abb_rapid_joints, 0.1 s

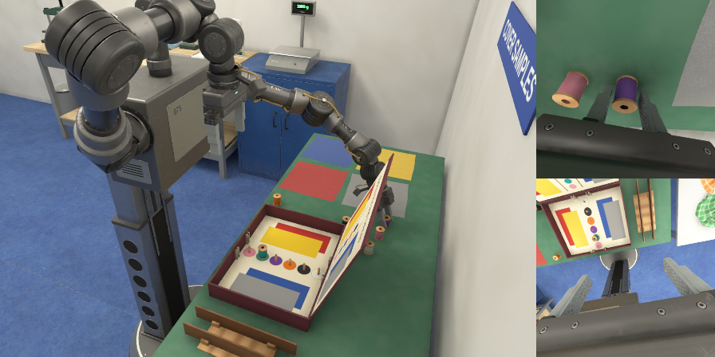R joints 144 30 -90 124 -84 54 -172, 343 -178 1362, 0 0 -100, 0 -100 0, 110. L joints 72 27 -113 44 -31 7 97, 715 344 825, 40 -14 -91, 34 94 0, 40. Torso joints 842. Base. Camera 699 -841 1752, -30 77 -56, 93 37 0
T_ROB_R: MoveAbsJ [144.2,29.8,-90.2,124.1,-83.6,53.6,-172.3], vmax, fine, tool0;
T_ROB_R: g_MoveTo 110.0;
T_ROB_L: MoveAbsJ [71.6,26.6,-112.9,43.6,-30.9,7.2,97.2], vmax, fine, tool0;
T_ROB_L: g_MoveTo 40.2;
Set_torso [842.5];
Set_base [0.0,0.0,0.0];

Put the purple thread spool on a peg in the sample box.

T_ROB_L: MoveAbsJ [71.4,26.5,-112.9,43.2,-30.8,7.2,97.1], vmax, fine, tool0;
Set_base [0.2,0.0,0.0];
